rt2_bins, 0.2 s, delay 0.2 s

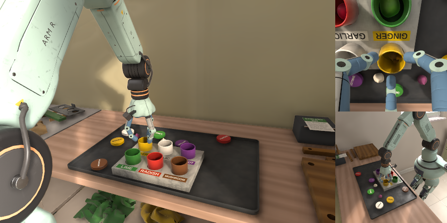R 466 58 919, 1 0 -100, 50 87 0, 48, tips 0 -32 147, 27 16 146, -28 16 147. Base. Camera -128 -295 1267, 86 37 -35, 38 -92 -5

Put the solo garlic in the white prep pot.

0 146 120 134 128 128 128 168 128 128 128 128 128 128 128 128 128 128 128 128
